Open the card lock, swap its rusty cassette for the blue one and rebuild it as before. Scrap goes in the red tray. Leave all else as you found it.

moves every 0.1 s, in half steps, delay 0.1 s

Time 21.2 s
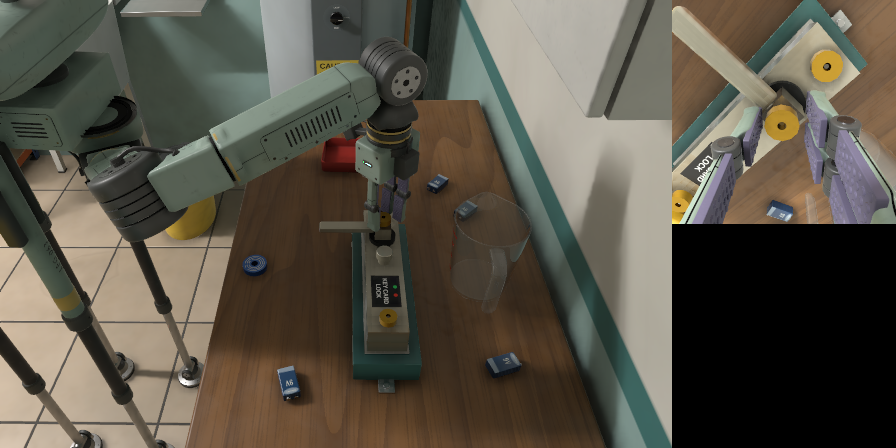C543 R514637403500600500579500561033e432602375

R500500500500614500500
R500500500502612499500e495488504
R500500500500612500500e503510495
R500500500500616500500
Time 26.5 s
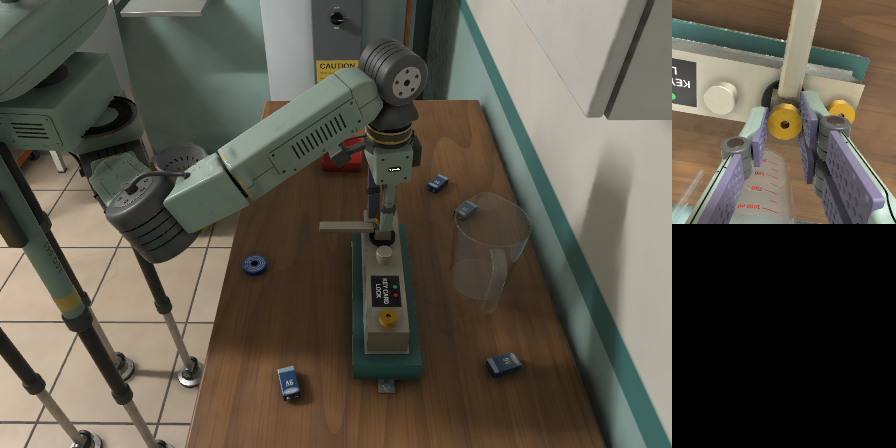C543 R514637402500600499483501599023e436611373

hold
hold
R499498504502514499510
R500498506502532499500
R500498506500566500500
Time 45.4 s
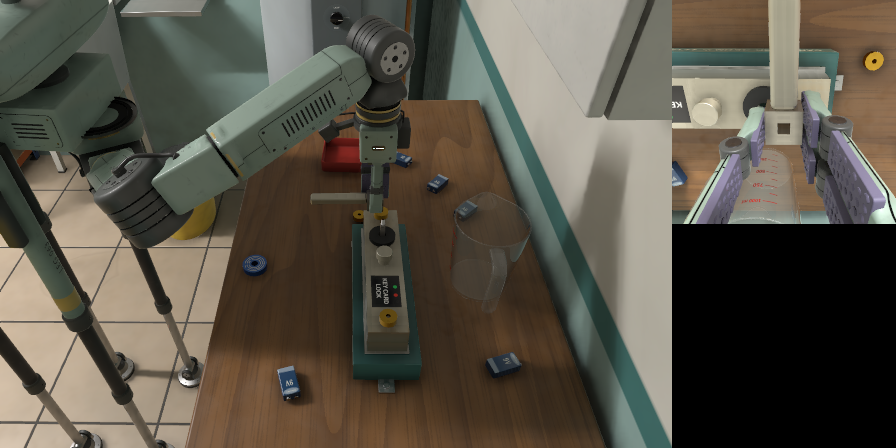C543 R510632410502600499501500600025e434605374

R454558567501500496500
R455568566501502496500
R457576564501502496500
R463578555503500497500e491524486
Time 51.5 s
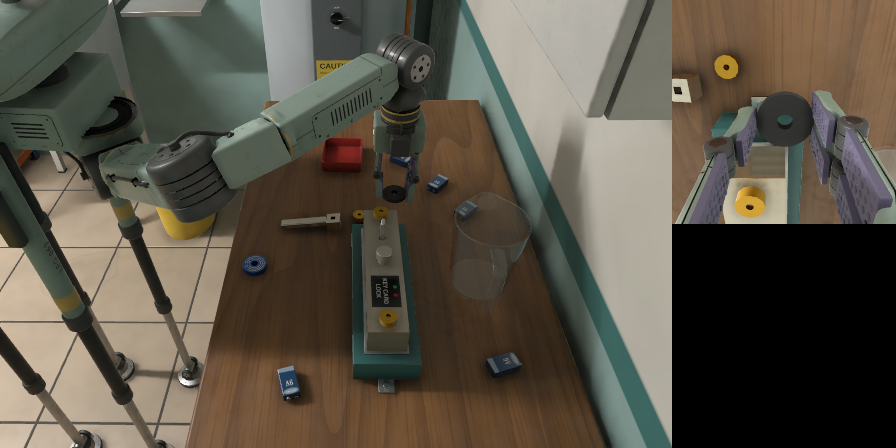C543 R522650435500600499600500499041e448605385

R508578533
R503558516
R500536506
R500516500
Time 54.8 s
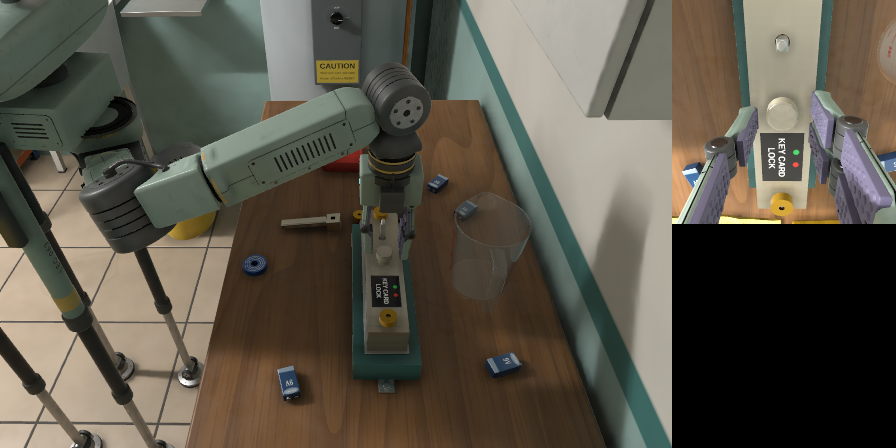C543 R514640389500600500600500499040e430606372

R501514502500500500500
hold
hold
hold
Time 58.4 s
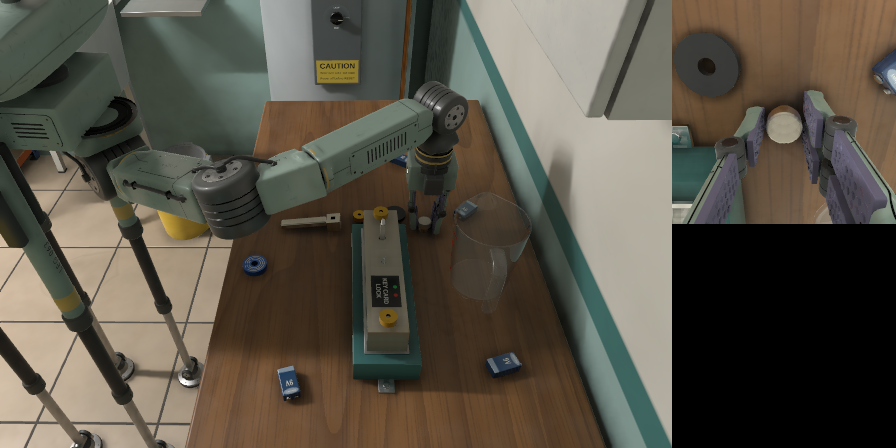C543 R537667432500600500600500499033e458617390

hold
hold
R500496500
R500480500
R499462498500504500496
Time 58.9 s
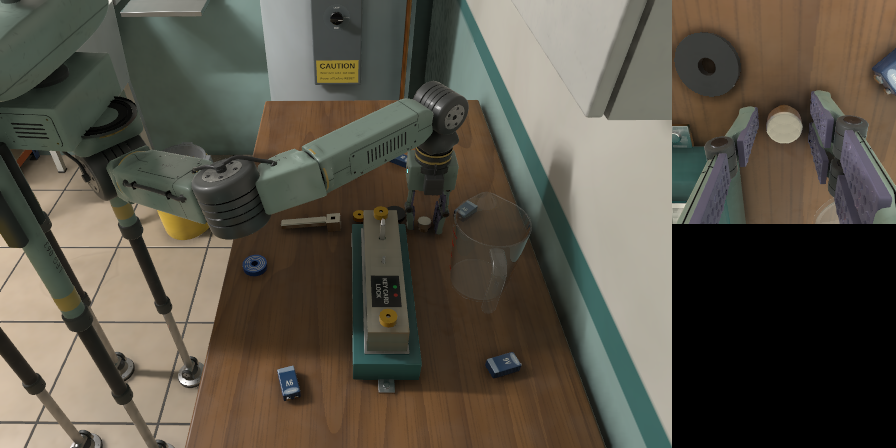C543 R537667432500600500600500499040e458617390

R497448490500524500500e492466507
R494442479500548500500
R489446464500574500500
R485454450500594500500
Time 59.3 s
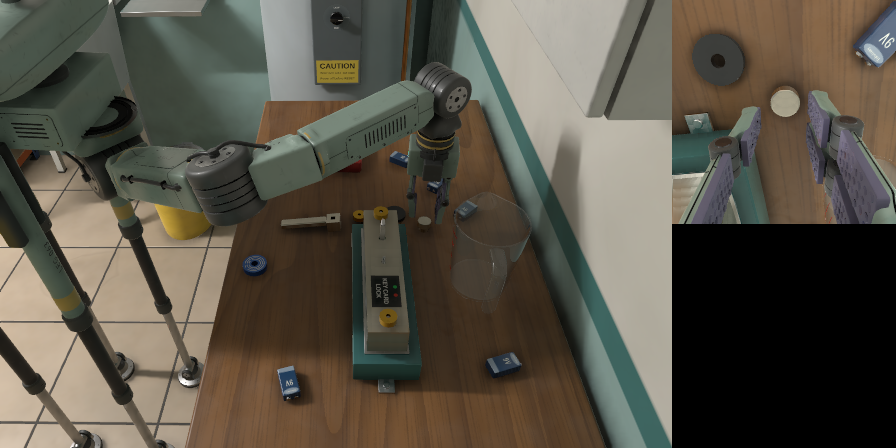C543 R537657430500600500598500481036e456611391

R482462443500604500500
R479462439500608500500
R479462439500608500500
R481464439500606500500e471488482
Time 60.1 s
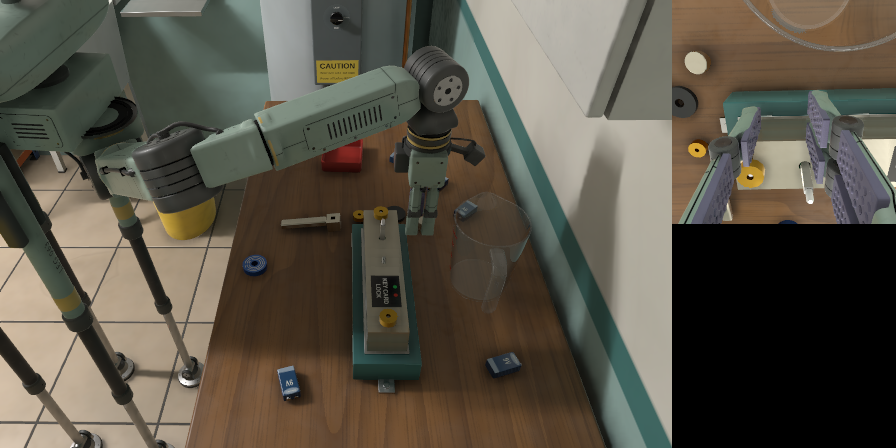C543 R529641405500600500486500401036e443599384

R478486429500608500500
R479488431500604500500e472494484
R477490432500604500500e475502480
R477494432500606500500e476498484
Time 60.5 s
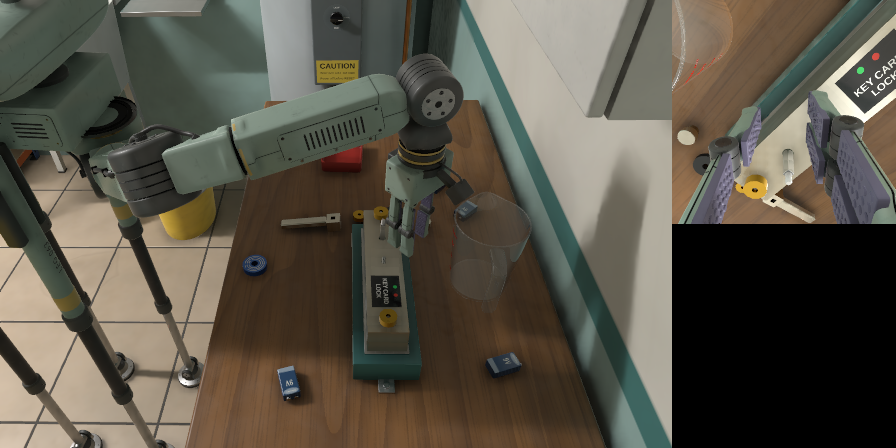C543 R524637391500600500420500440036e437599380

R477494432500606500500
R479492431500608500500
R478492429501608502500e484504488
R476496430501606502500e488508487
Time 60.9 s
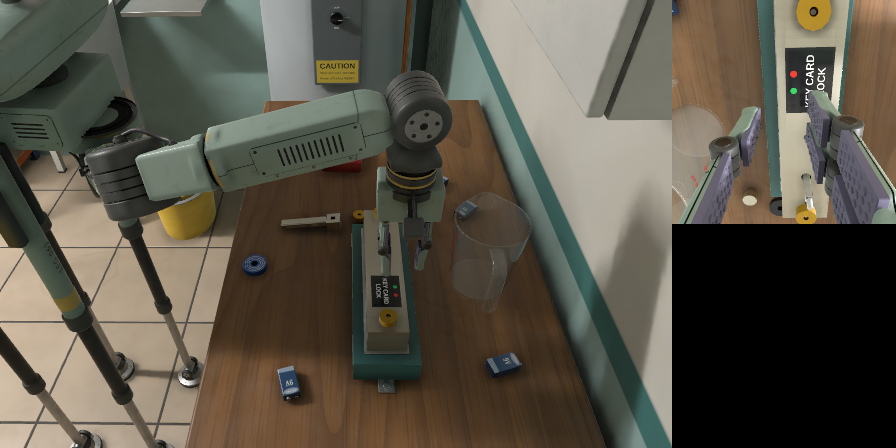C543 R519636376501600500401501514036e431597377

R477504434498602501500e486500490
R481510437498598501500
R488526462500568500500
R494542481500536500500
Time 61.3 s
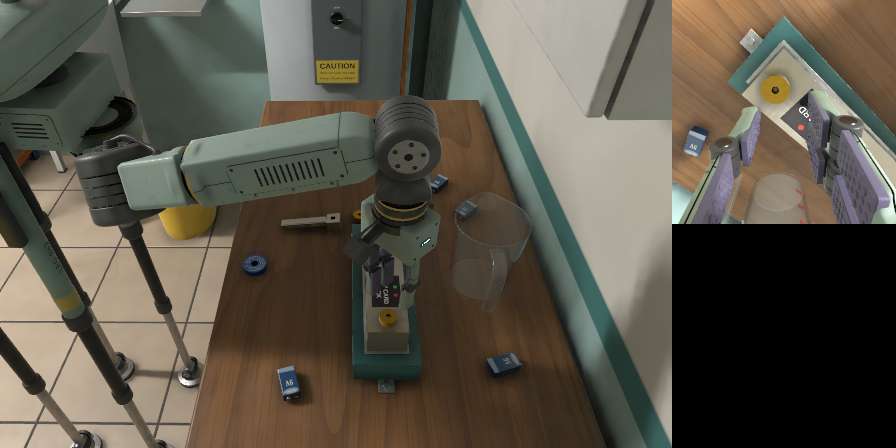C543 R514636362500600500438500579036e428598375

R499540496
R499530498500502500464
R500516500
R500506500500500500500
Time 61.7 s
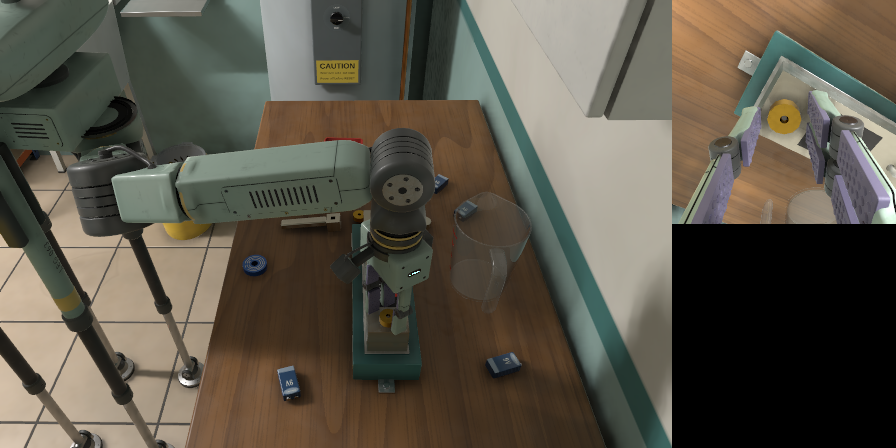C543 R514644359500600500452500588035e426600373

hold
hold
R500498500500482500500
R500498500500458500500
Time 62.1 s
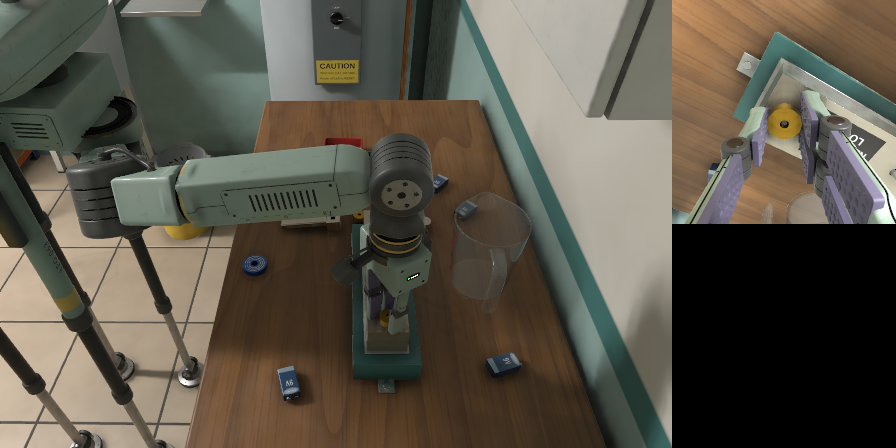C543 R514645359500600500452500588024e426601372

R503498501500426500500
R501498502500400500500
R501498502500386500500
R501498502499384498500
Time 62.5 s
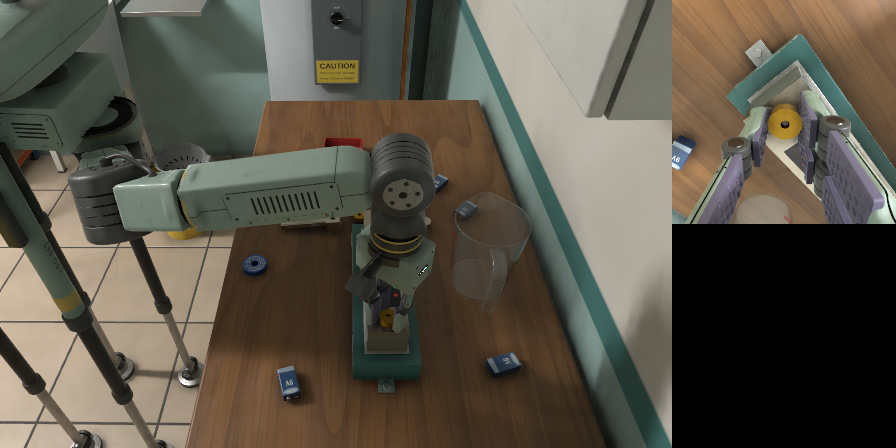C543 R514645359500600500416500555023e426603371

R500498500499388498500
R500498500500388500500
R500498500500386500500
R500498500500386500500
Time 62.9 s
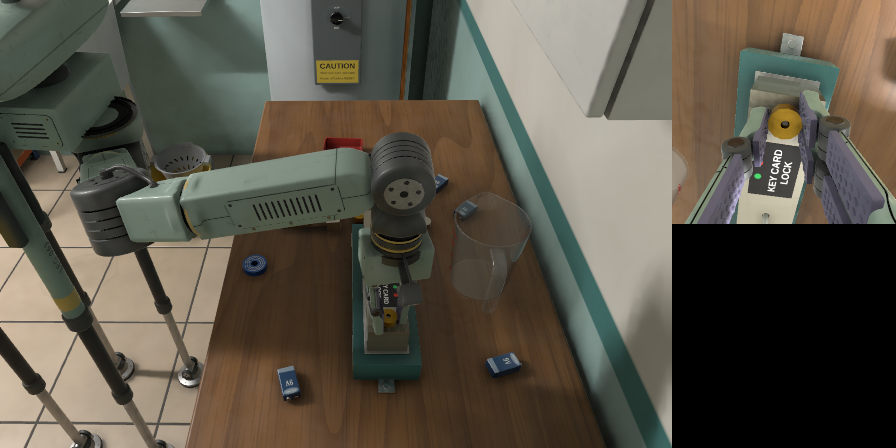C543 R514645359500600500403500474023e427606370

R500498500500384500500
R500498500500388500500
R500498500500386500500
R499498498500388500500
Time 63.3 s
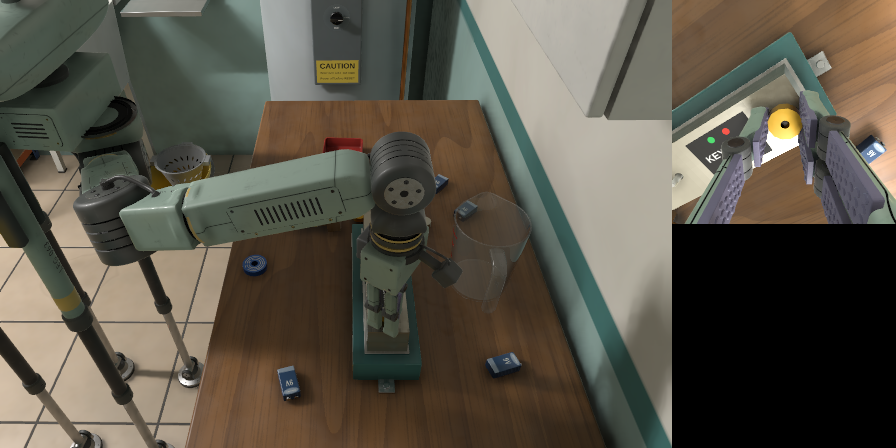C543 R514645359500600500455500411023e427609369

R499498498500386500500
R499498498500384500500
R499498498500386500500
R501498497500388500500
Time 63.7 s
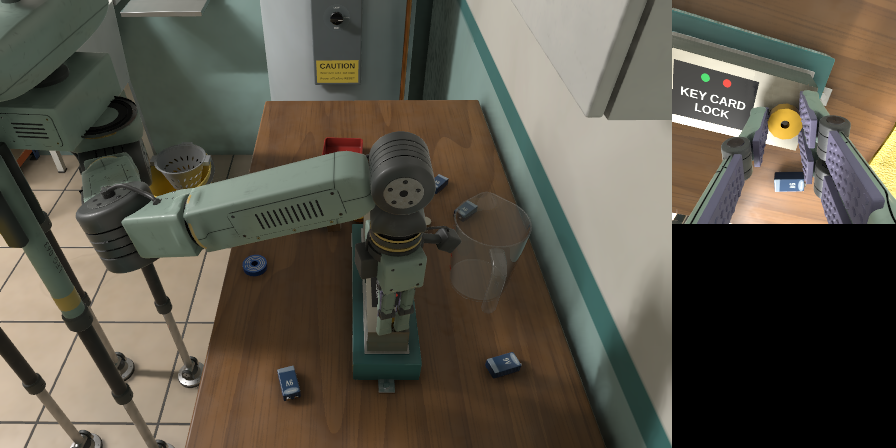C543 R514645360500600500536500407023e428611368

R501498497500390500500
R501498497500388500500
R501498497500386500500e503498501
R501498497500386500500e501488504
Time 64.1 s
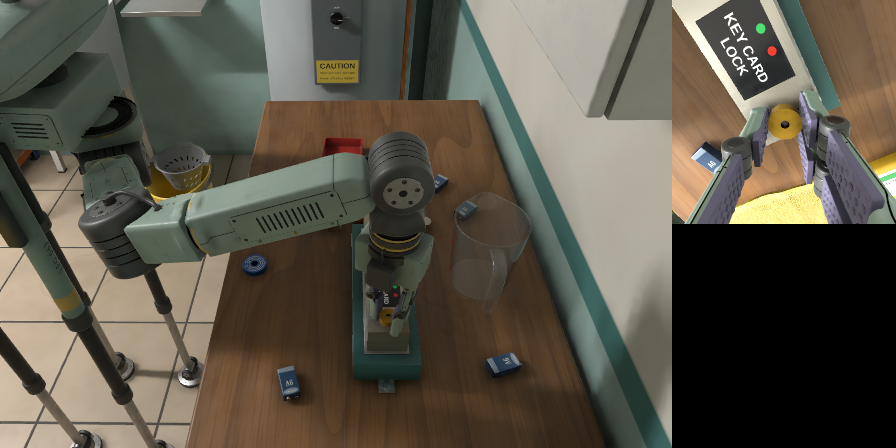C543 R513645360500600500593500463023e428613368

R502498499500386500500
R502498499500388500500
R502498499500386500500
R502498499500390500500
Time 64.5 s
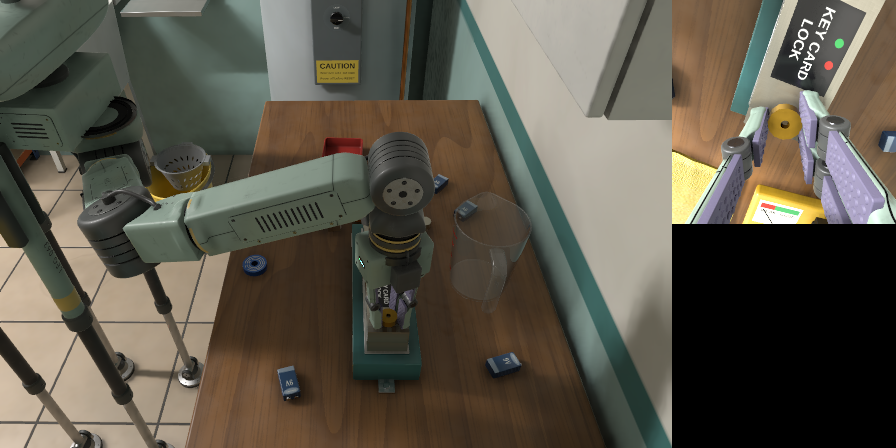C543 R513645359500600500589500545023e428613368

R502498499500398500500
R502498499500410500500
R503498501500446500500
R503500501500480500500
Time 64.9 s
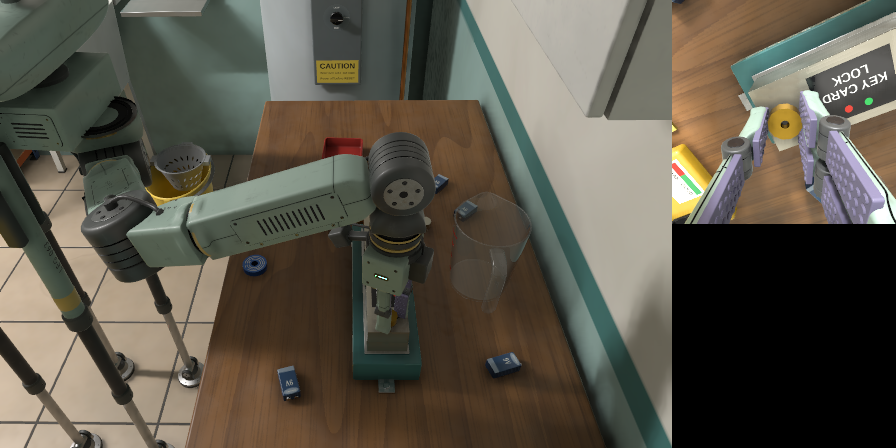C543 R513644359500600500535500594023e429614368

hold
hold
R503500501500514500510
R503500501500534500500
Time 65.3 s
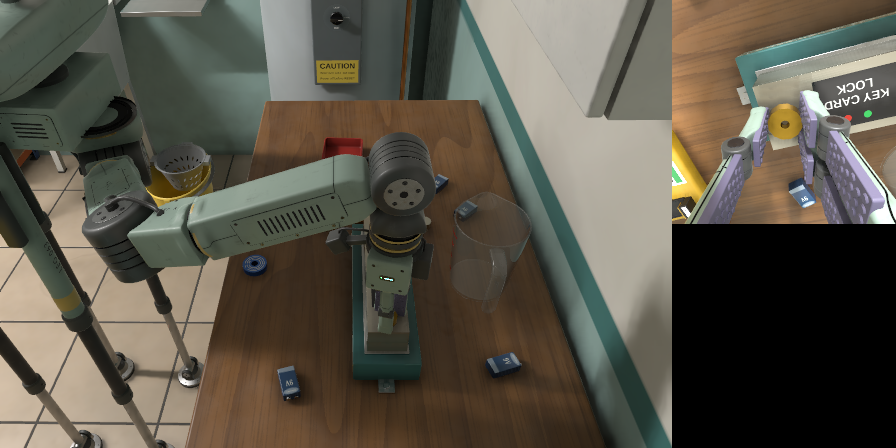C543 R513644359500600500526500596023e429614368

R500500500500566500500
R500500500500596500500
R500500500500608500500
R500500500500610500500
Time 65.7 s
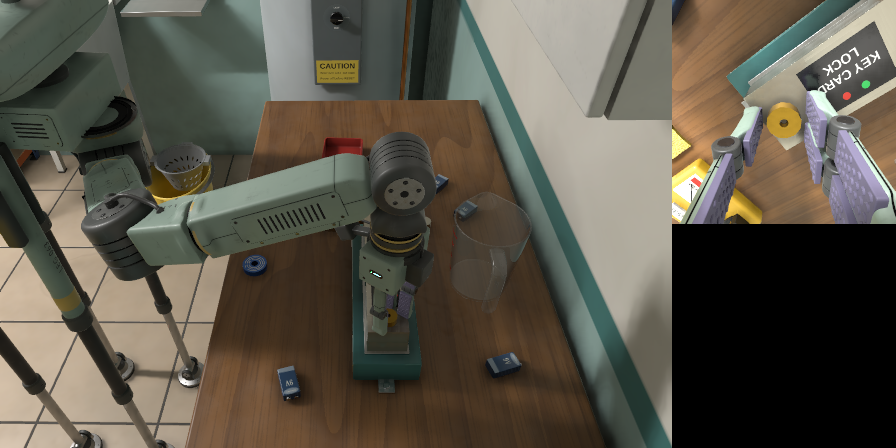C543 R514644359500600500567500575033e429613368

R500500500500614500500
R500500500500614500500
R500500500500612500500
R500500500500614500500
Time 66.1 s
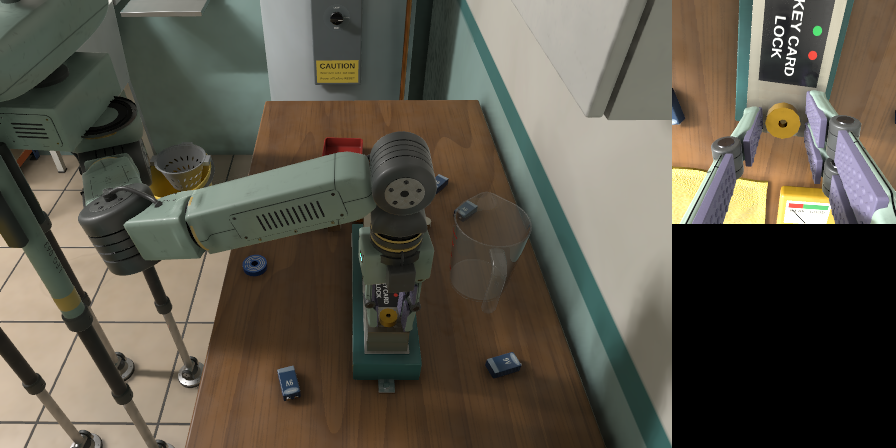C543 R514644359500600500600500502033e428611369

R500500500500614500500
R500498500500612500500
R500500500500614500500
R500500500500612500500
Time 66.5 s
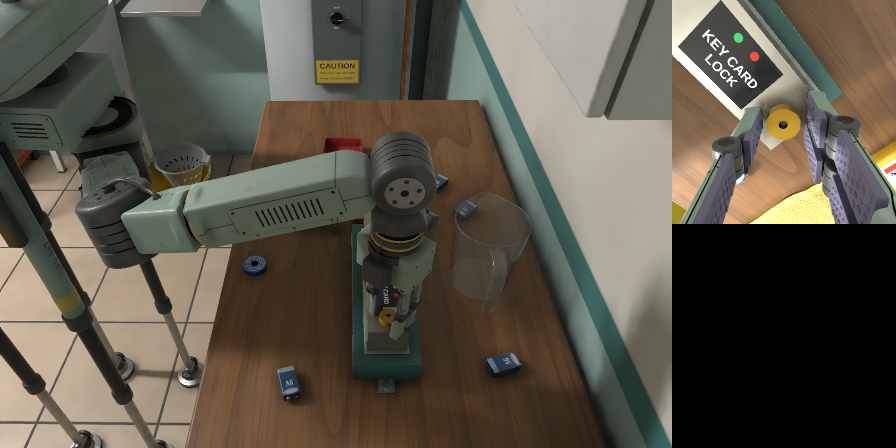C543 R514644359500600500568500427033e428609369

R500500500500610500500
R499500498500616500500
R500500500500614500500
R500500500499614498500
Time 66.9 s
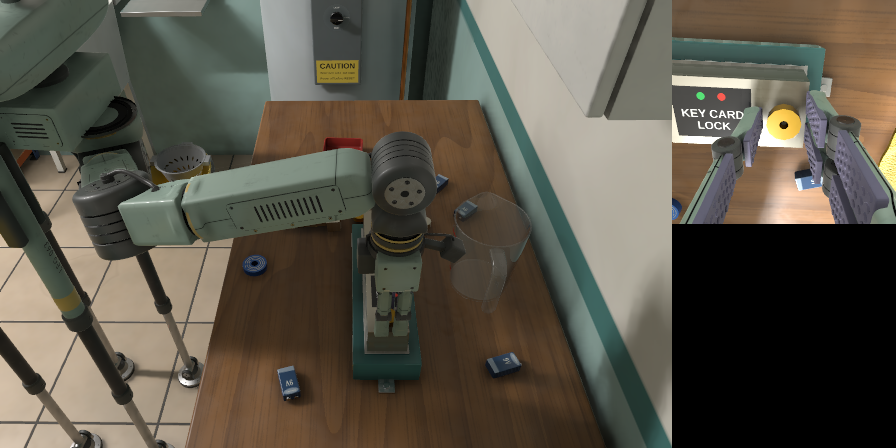C543 R514644359500600500493500400033e427606370

R500498500499612498500
R498500501500614500500
R501500502500614500500
R500500500500614500500
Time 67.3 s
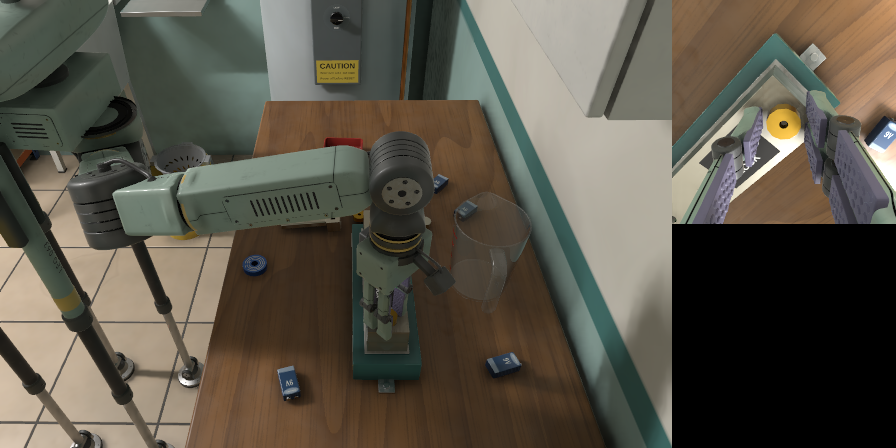C543 R514644359500600500421500439033e426603371

R500498500500614500500e499494504
R500498500500612500500
R500502500502612499500e501496502
R500500500500610500500e499502498
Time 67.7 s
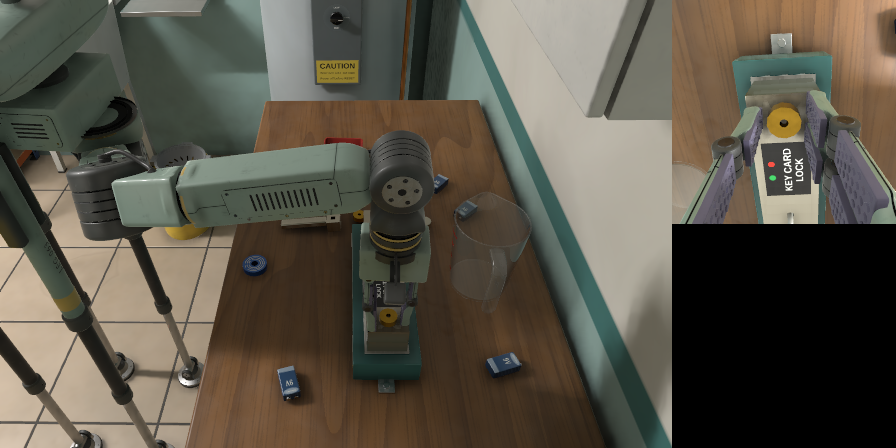C543 R514644359500600500402500517033e426601372

R499500498500594500500e503510495
R500500500500574500488
R500500500500534500500
R501498502500492500500
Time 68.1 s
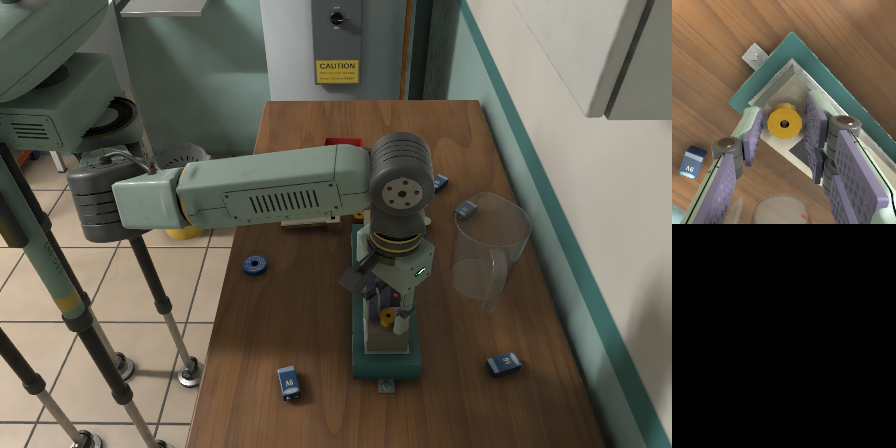C543 R514645359500600500435500576033e426602372

R500500500500444500500
R501502502500408500500
R500502500500390500500
R500502500500386500496
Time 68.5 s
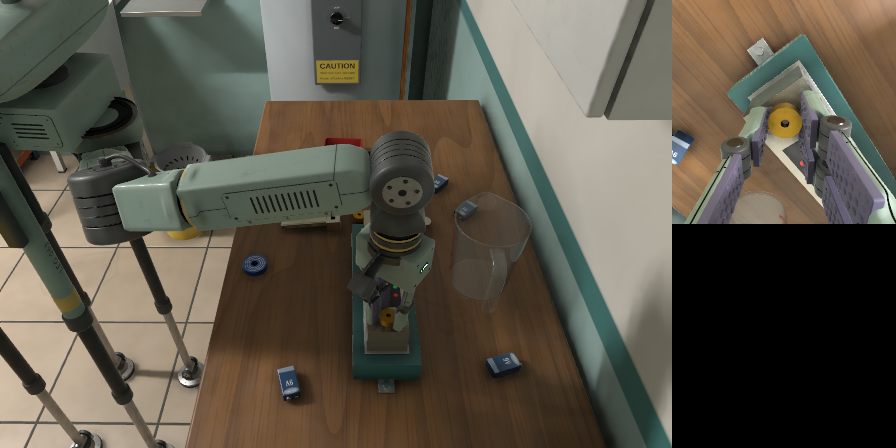C543 R514644359500600500414500552024e426603371

R500502500500384500500
R500502500500384500500
R500500500500386500500
R500500500500388500500
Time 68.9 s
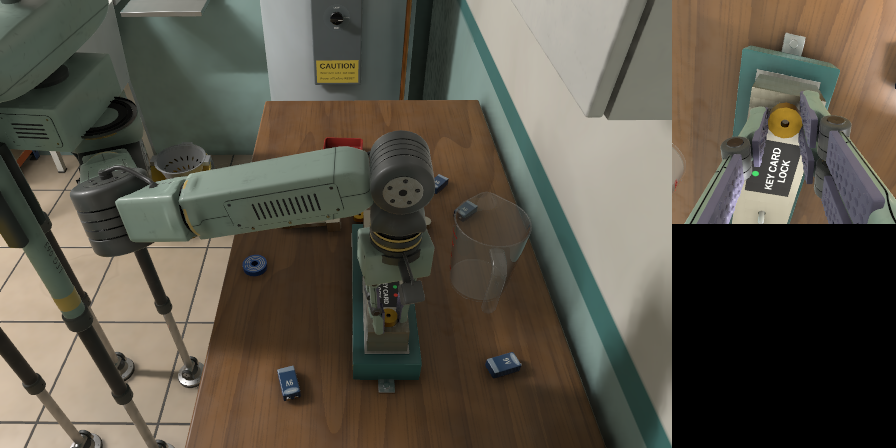C543 R514644359500600500404500471023e427606370

R500500500500388500500
R500502500500386500500
R499502498500386500500
R499502498500386500500
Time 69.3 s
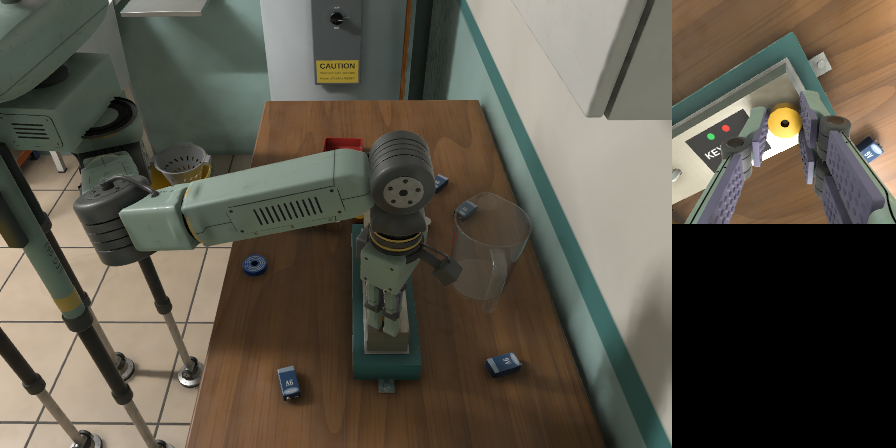C543 R514644359500600500457500410023e428609369

R499500498500388500500
R501500497500390500500
R501502497500388500500
R501502497500384500500
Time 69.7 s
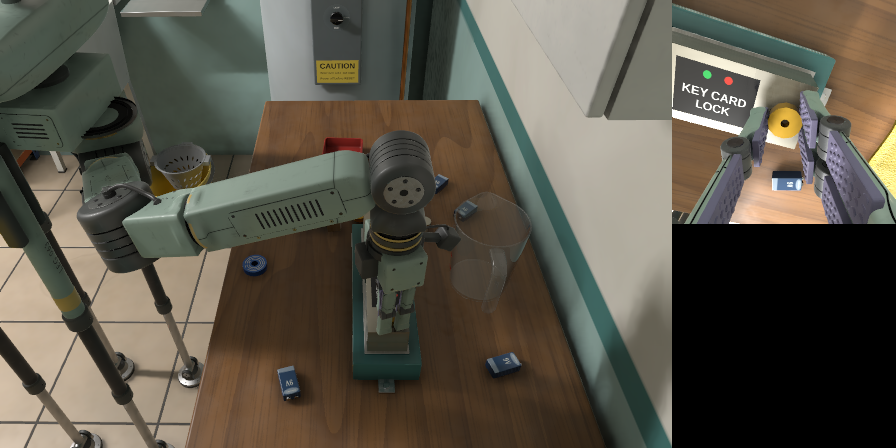C543 R513644359500600500538500407023e428611369

R502502499500386500500
R502502499499388498500
R502500499500386500500e496494501
R502500499500386500500
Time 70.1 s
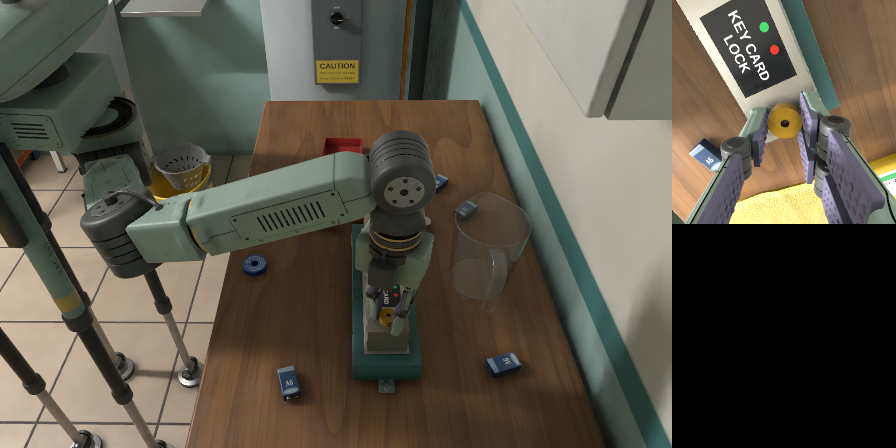C543 R513644359500600500594500466023e429613368

R502500499500388500500
R502502499500388500500
R502502499500386500500
R502502499500388500500
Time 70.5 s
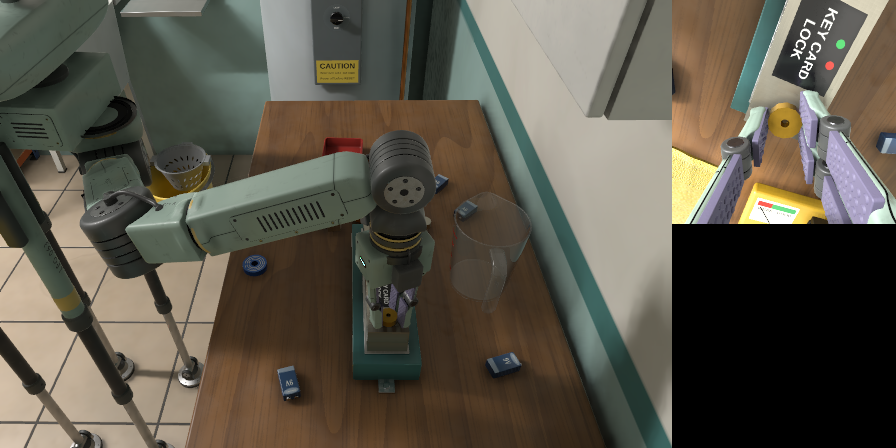C543 R513644359500600500588500547023e429613368

R502500499500398500500
R503500501500418500500
R503502501500452500500
R503502501500482500500
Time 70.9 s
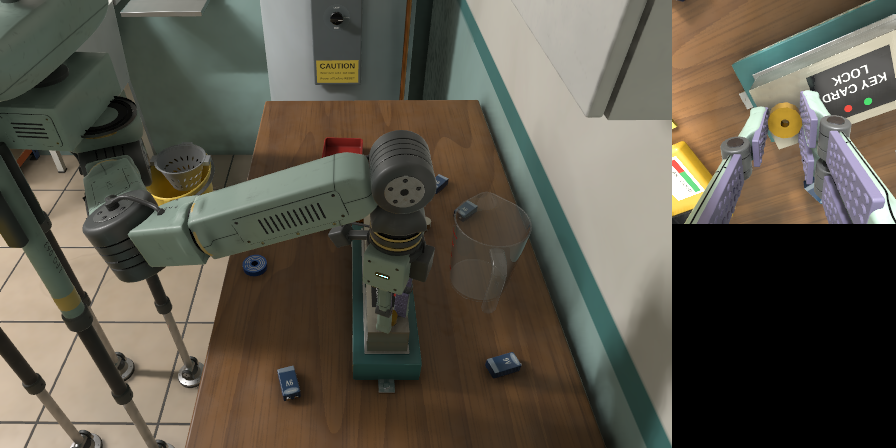C543 R513644359500600500534500594023e429614368

hold
hold
R502502499500514500510
R503502501500534500500
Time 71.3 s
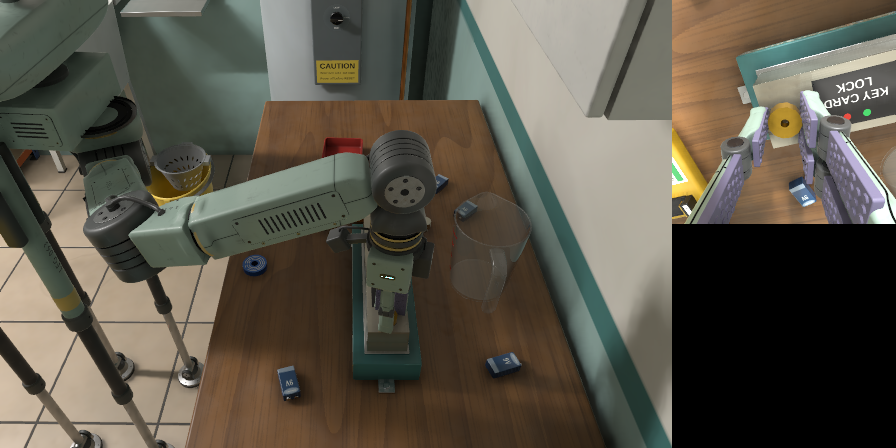C543 R513644359500600500526500596023e430614368

R501500502500566500500
R498498501500596500500
R497500499500612500500
R500500500500612500500
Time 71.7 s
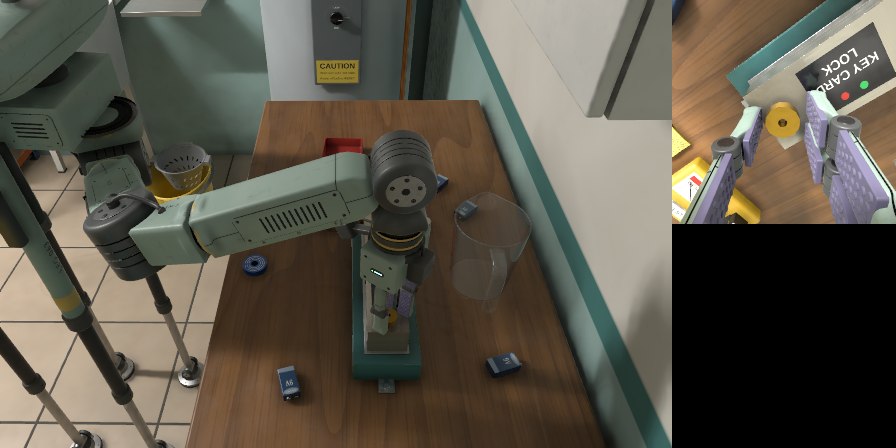C543 R514644359499600500566500575034e429614368

R502500499499614498500
R500500500499612498500
R500500500500612500500
R500500500502614499500
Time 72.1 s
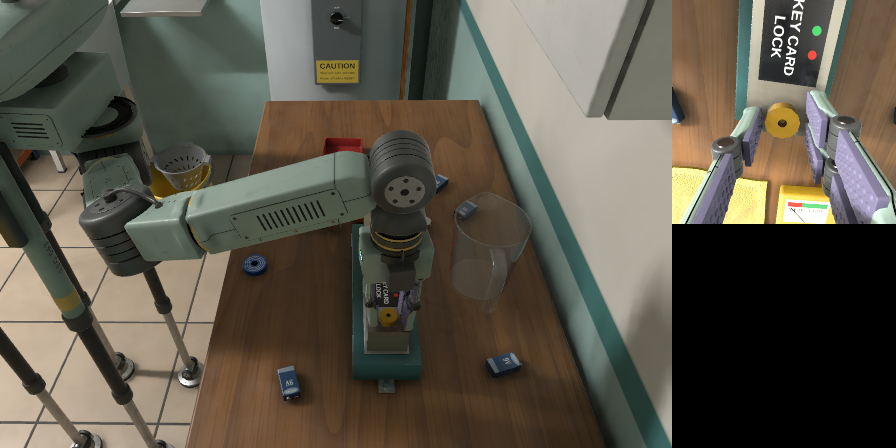C543 R514644359500600500600500502034e428612368

R500500500502616499500
R499500498500612500500
R500498500500614500500
R500500500500612500500
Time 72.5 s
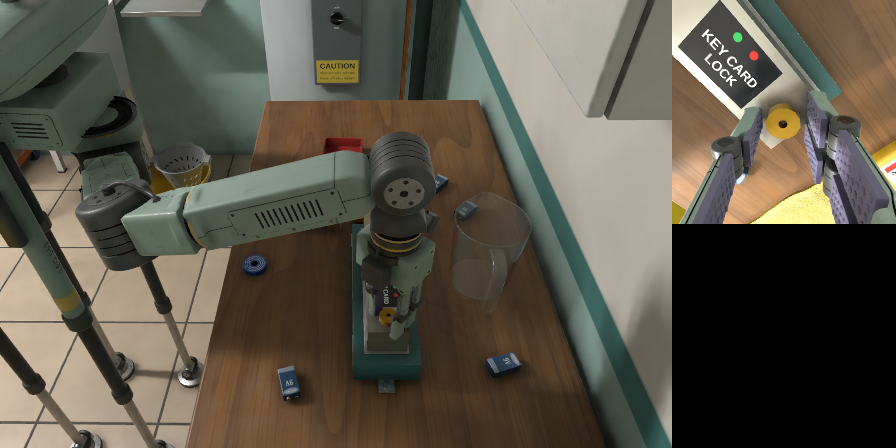C543 R514644359500600500568500427034e428610369

R500500500500612500500
R500500500500614500500
R500500500500614500500
R500500500500612500500
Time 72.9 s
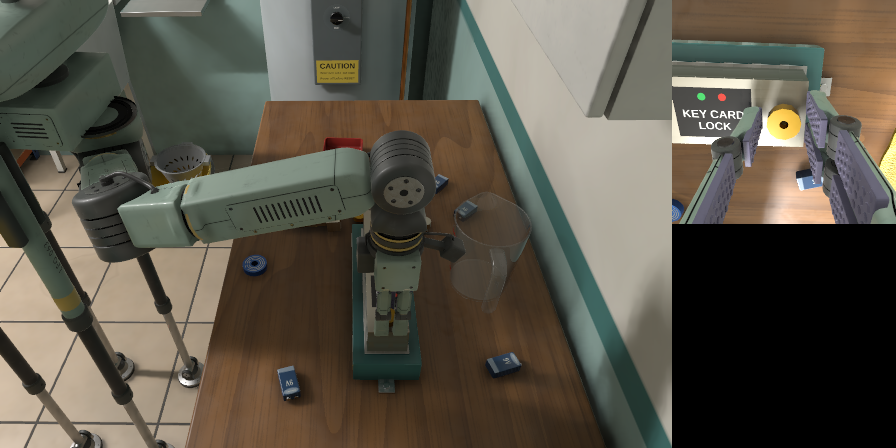C543 R514644359500600500491500400034e427607370

R500500500500610500500
R500500500500612500500
R500500500500614500500
R500498500500614500500
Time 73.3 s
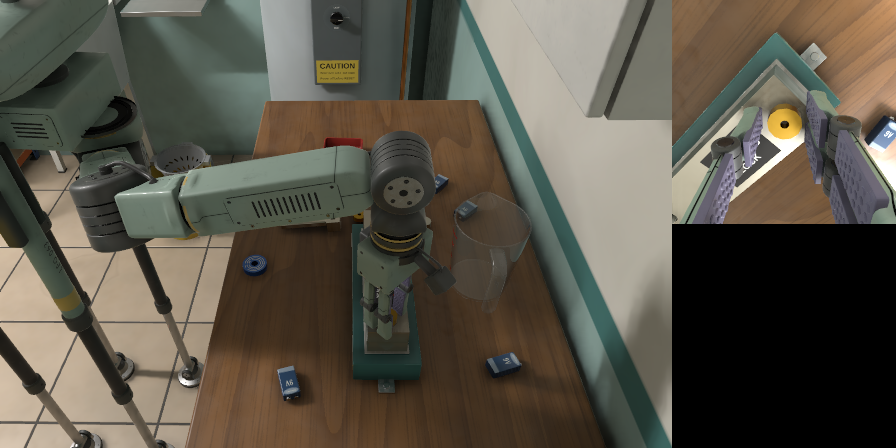C543 R514644359500600500421500438034e427604371

R500500500500614500500
R500500500500612500500e499496503
R500500500500612500500
R500500500500608500500
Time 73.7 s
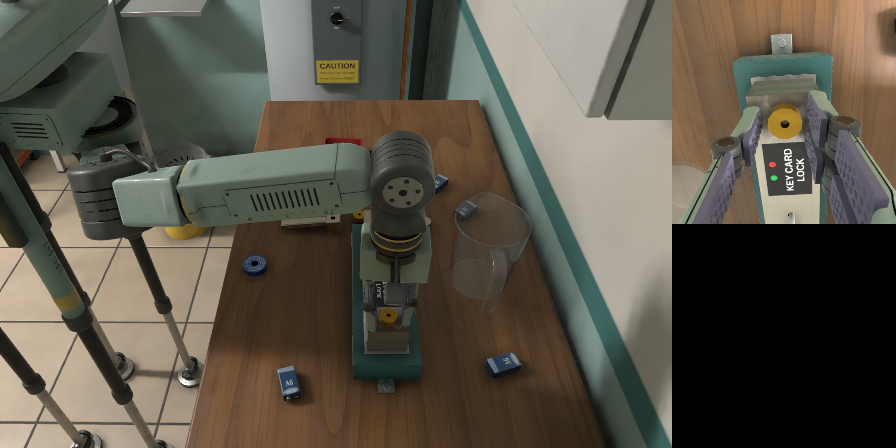C543 R514644359500600500402500518034e426601372

R500500500500594500500e499504498
R500500500500574500487
R500502500500532500500
R500498500500492500500
